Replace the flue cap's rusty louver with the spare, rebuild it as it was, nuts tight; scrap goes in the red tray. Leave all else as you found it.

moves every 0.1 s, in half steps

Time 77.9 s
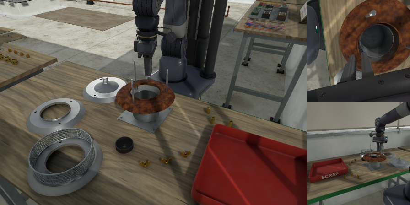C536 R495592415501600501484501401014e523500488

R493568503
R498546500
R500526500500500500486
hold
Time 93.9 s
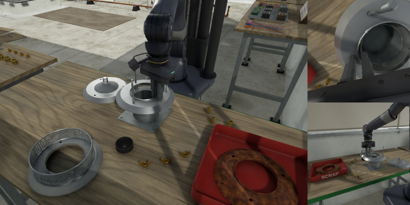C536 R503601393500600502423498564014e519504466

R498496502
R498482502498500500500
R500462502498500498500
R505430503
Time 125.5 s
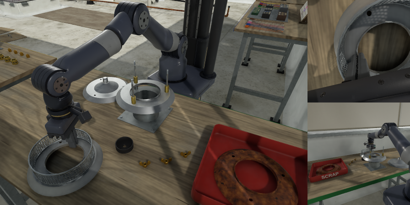C536 R437623359500600501484501401002e482543427

hold
R500482502
R500458502
R503420504
R505390507
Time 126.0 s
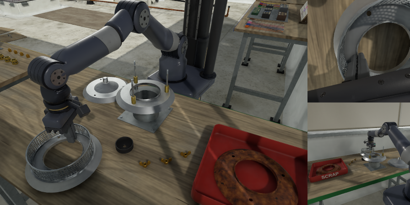C536 R437615359501600502484502401002e483541428

R513374514
R521374523
R533378535
R545386546
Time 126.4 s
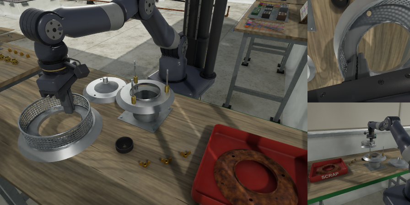C536 R441588363500600501484501401002e488531434

R560404560
R573420572
R583442582
R588460587
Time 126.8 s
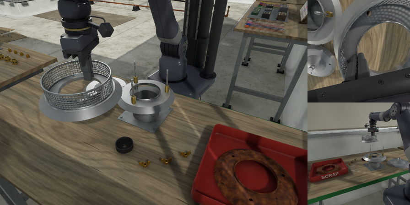C536 R456571378500600501484501401002e500514450

R590476591
R590488591
R592494590
R592494590
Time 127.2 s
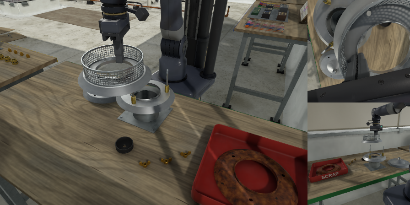C536 R476568397500600501484501401002e515502472

R588498587
R581502583
R558508558
R533510535
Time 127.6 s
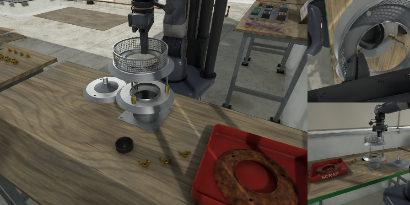C536 R493569414500600501484501401002e524499491

R513506514
hold
hold
hold
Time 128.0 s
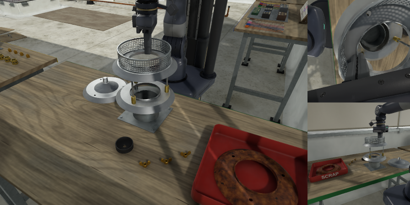C536 R495570415500600501484501401002e525499493

R500498500
hold
R500500498
hold
R498498500
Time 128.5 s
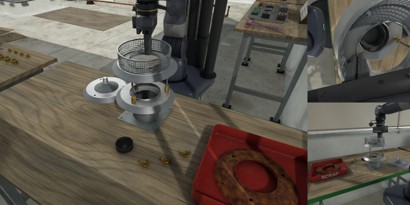C536 R495570415500600501484501401002e525499493

hold
hold
R500510500494500499500
R500524500492500500500
R498530502
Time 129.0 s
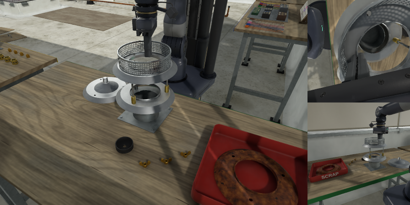C536 R495573415501600499484499401002e525499493

R498530502
R498528500
R498526500
R498534500
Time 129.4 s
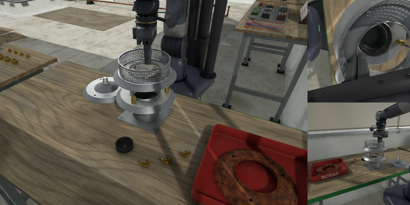C536 R495580415501600499484499401002e525499492

R500544500
R500552500
R500550500
R498536500
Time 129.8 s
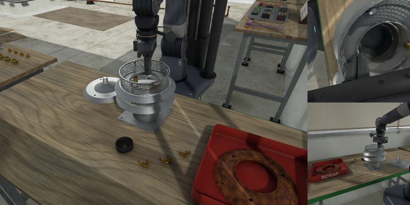C536 R495591415501600499484499401002e523500489

R500522500
R500510502
hold
hold
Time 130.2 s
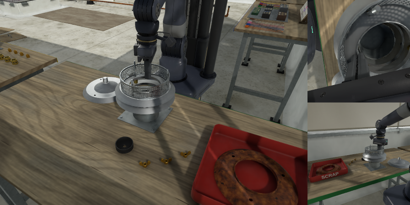C536 R495594415500600498484498401002e523499488

R500500500
R500498500
R500496502
R500498502500500500512
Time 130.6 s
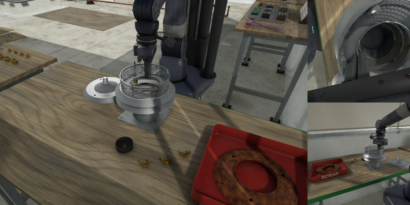C536 R495594415501600498484499401002e523500488

hold
hold
hold
R500498500
R498486502502500500500
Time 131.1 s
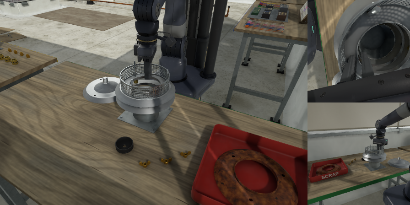C536 R495593415500600498484499401014e523500488

R498468502506500499500
R498438502
R497418505
R484422513500498500500
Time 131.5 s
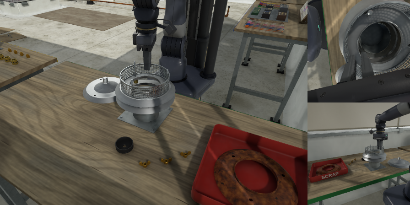C536 R494581415501600501484501401014e524499491

R464440523500494500524
R434470541500488500500
R414504553500484500500
R405528559500484500500
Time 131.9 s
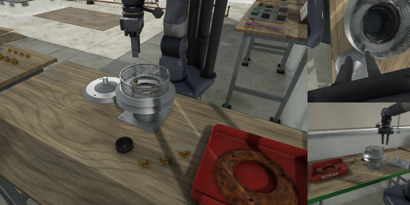C536 R482575423501600501492501400033e526499493

R407540558500484502500
R409550558500484502500
R409558556500484502500
R412568553500484502500
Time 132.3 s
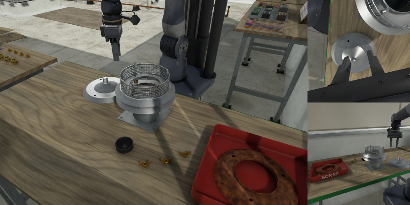C536 R462585436501600500504500400038e522500489

R421574547500486502500
R436582540500488502500
R453584529500490502500
R472566515
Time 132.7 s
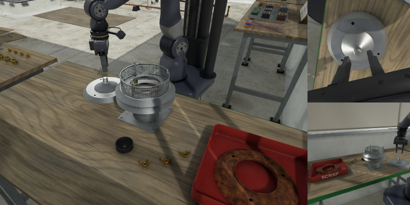C536 R448601444501600500513500401038e511501483

R489544506
R498522502
hold
hold
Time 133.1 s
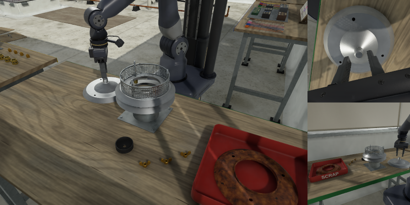C536 R447607445501600500514500401038e507502482

hold
R500518500
R500536498
R500540498
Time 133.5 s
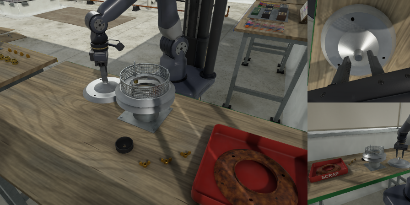C536 R447612445500600500514500401038e505502480

R500534500
R500518502
hold
hold
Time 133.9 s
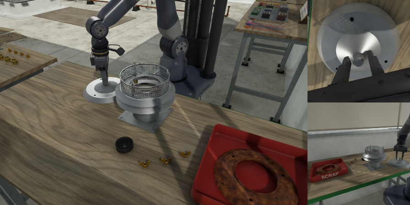C536 R447616445500600500514500401038e503503479

R500498500500500500462
hold
hold
hold
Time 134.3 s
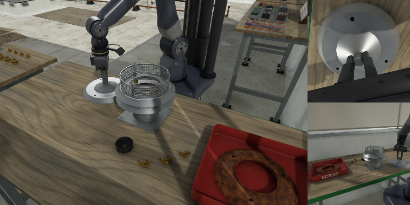C536 R447616445500600500514500401021e503503479

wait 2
R500482502
R500460502
R502424500
R506392497
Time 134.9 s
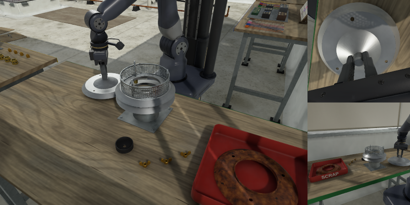C536 R447607445501600500514500401021e507502482

R511374492
R516372487
R523376479
R533378471
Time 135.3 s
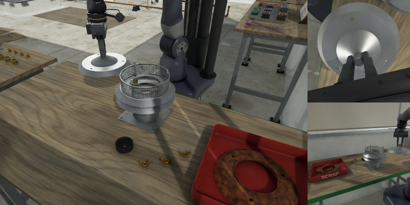C536 R450580442500600501514501401021e518500488

R549392456
R564406441
R578440426
R588468416
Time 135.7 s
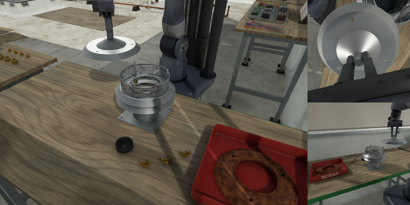C536 R463561429500600501514501401021e522499490

R594494413
R595508411
R592518414500500498500
R583520421
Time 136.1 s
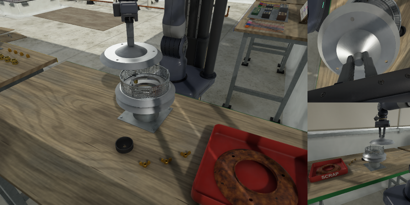C536 R483561411500600501514501401021e522500486

R560520442
R538520464
R515514485
hold
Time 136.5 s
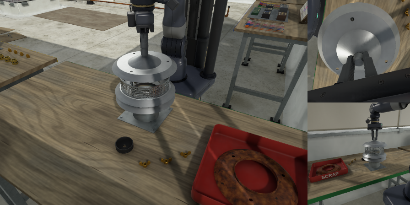C536 R492565402500600501514501401021e521500481

hold
R500498502
R500500502
R500510502
R498522502
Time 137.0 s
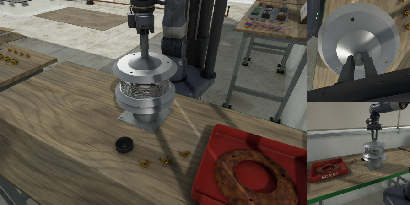C536 R492566402500600501514501401021e521500481

R498526500
R500524502
R500524502
R500522502
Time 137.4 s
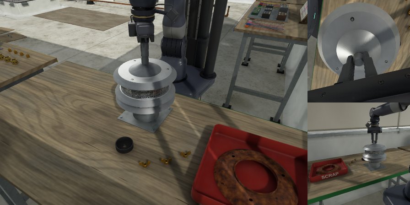C536 R493572402500600501514501401021e521500480

R498520500
R498518502
hold
hold
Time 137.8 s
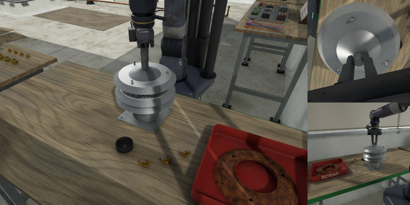C536 R492576402500600501514501401021e520500480

R500506502500500500517
hold
hold
hold
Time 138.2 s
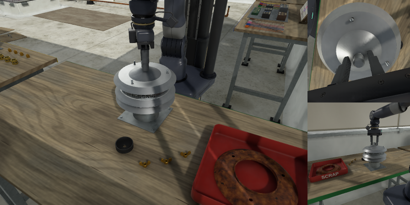C536 R492576402500600501514501401038e520500480

R498496500
R498480500
R500462500
R501440494
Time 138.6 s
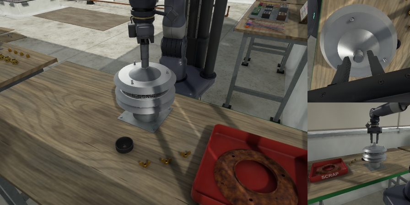C536 R492571401500600501514501401038e521500480

R501434482500500500489
R501460449
R501498416
R498534394
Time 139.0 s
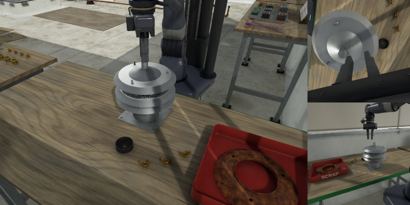C536 R493565388500600501514501401027e518502471

R500556392500502500500
R500568392
R502576394
R502582400498502498500
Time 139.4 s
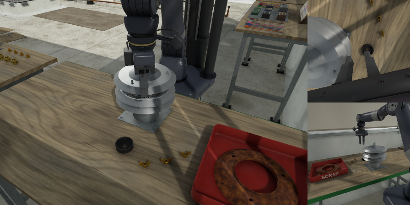C536 R493580365500600502513502401027e514511449

R500588404
R499596411498502500500
R499604421
R501608439
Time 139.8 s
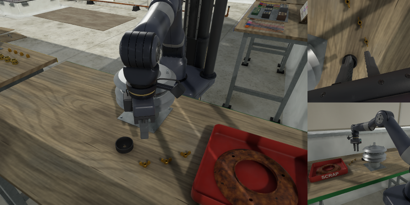C536 R493602347500600502511502401027e511526429

R500604457
R500580478
R499550494
R498522502
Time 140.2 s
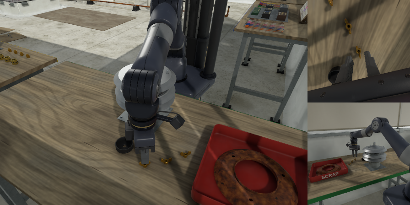C536 R493617342500600501511501401027e510535422

hold
hold
R500498502
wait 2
R499496504
hold
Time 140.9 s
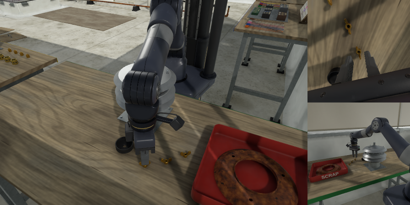C536 R493617342500600501511501401027e510535422

hold
hold
R500516502
R500532502500498500500
R501540504
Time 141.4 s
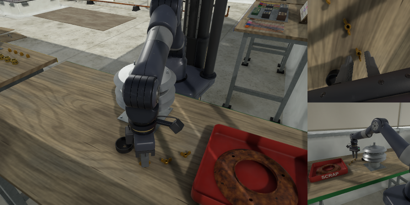C536 R493621342500600501512501401027e510536421

R501534504500498500500
R500520502
hold
hold
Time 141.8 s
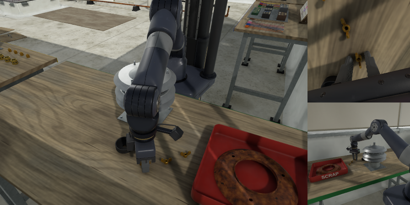C536 R493626342500600502513501401027e510538420

R498498502498500500473
hold
hold
R501498504
